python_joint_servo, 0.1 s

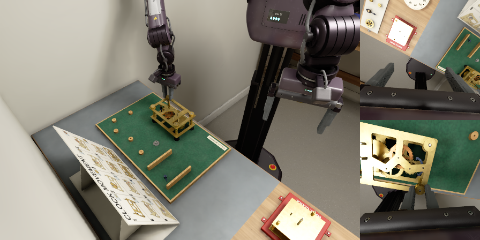R joints 6 101 -51 125 -46 -14 122, 252 -405 116, 0 -1 -100, -15 -99 1, 20. L joints 125 11 -120 79 -76 38 154, 540 62 407, 0 0 -100, 0 -100 0, 110. Torso joints 904. Base. Camera 999 -26 811, -64 -28 -71, -38 92 -2
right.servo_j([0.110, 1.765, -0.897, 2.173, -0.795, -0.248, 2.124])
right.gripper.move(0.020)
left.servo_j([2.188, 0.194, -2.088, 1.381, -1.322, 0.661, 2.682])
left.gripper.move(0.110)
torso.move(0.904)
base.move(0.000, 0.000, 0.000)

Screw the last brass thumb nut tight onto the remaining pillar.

right.servo_j([0.137, 1.759, -0.917, 2.172, -0.808, -0.247, 2.577])
right.gripper.move(0.000)
left.servo_j([2.189, 0.195, -2.087, 1.383, -1.322, 0.661, 2.683])
